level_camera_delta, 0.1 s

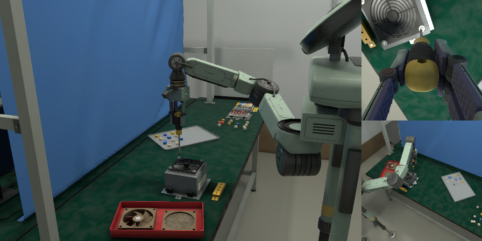R -17 439 1328, 0 100 0, -75 0 66, 30. Base. Camera 712, -1 31 95, 100 2 0

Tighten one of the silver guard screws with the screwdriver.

R499499499500440500491 B500500500
